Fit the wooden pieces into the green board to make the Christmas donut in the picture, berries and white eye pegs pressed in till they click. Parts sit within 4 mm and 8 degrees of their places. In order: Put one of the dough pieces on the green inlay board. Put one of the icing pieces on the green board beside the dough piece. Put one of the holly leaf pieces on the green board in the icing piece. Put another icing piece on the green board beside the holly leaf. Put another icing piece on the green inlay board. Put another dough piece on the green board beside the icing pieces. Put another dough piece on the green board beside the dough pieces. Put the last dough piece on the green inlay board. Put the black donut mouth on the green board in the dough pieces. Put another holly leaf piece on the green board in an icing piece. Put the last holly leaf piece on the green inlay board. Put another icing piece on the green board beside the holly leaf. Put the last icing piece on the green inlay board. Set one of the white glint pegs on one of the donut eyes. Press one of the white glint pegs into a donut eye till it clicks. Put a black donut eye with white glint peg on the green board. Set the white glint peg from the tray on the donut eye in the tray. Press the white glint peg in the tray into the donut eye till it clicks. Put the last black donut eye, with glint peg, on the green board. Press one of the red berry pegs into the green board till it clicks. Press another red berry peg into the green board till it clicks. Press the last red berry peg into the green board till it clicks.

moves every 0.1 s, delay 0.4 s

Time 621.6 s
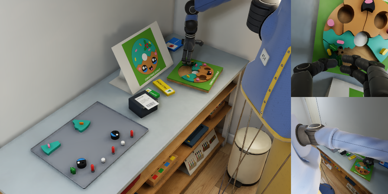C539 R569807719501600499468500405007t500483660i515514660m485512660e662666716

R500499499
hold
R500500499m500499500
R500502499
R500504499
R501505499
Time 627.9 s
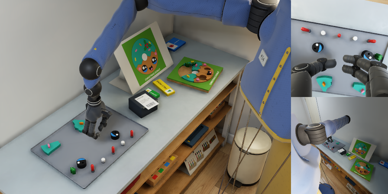C539 R441792539501600500447500415015t500480658i515518660m485518660e489664621

R475518462
R482521473t500499500
R489520484
R496517493
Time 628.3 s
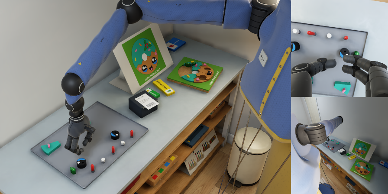C539 R426795517501600500444501417015t500480658i515518660m485518660e484668595

R500511498
hold
R501500500
hold
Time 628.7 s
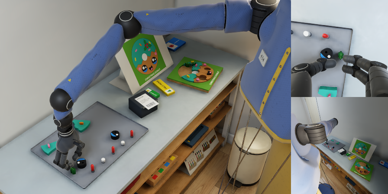C539 R419804507501600499443500418016t500480658i515518660m485518660e484675583

hold
hold
hold
R503498500
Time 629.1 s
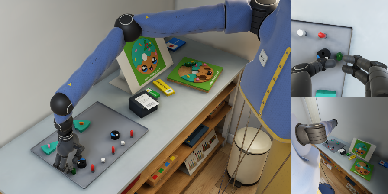C539 R419806507500600499443499418016t500480658i515518660m485518660e484676583

hold
hold
hold
hold
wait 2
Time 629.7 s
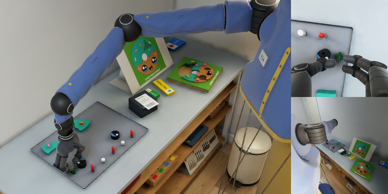C539 R419806507500600499443499418016t500480658i515518660m485518660e484676583

R502504499
R503509499501499500500
R503511499
R502509498500499500500e501505491
R502507499e500504492
R502505500e501507495
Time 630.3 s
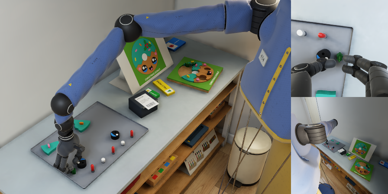C539 R419808507500600500444500417016t500480658i515518660m485518660e484677582

hold
R501500500
hold
Rt500505500i500495500m500494500
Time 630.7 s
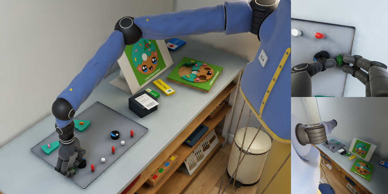C539 R420812506500600500444500417016t500480658i515518660m485518660e484679581

hold
Rt500505500i500495500
Rt500504500i500495500m500494499
Rt500500499i500499499m500499499
